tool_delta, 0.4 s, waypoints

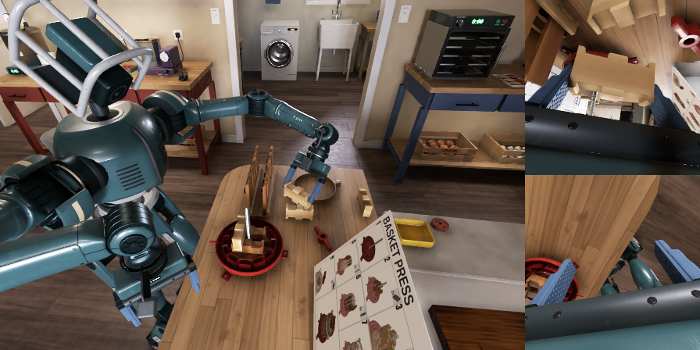R -196 500 261, 1 100 0, -83 1 -55, 106. L 104 577 662, -45 77 -45, 71 0 -70, 95. Base. Camera 1504, -1 61 80, 100 2 0

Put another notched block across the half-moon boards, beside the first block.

R501501501500500501500 L418499556552500562487 B499500500
